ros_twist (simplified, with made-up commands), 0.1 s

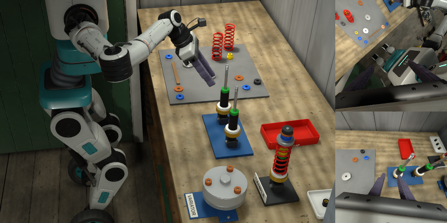R 468 -348 173, 53 -15 -83, -25 -97 2, 44. L 276 92 466, -28 -31 -91, -51 -76 41, 128. Base. Camera 76 -1685 1124, 14 77 -62, 98 -18 -1

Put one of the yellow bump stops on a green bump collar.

right_twist: {linear: {x: 0.020, y: 0.230, z: -0.041}, angular: {x: -0.11, y: 0.19, z: 0.40}}
right_gripper: {position: 0.044}
left_twist: {linear: {x: 0.000, y: 0.000, z: 0.000}, angular: {x: 0.00, y: 0.00, z: 0.00}}
left_gripper: {position: 0.128}
cmd_vel: {linear: {x: 0.000, y: 0.000}, angular: {z: 0.00}}
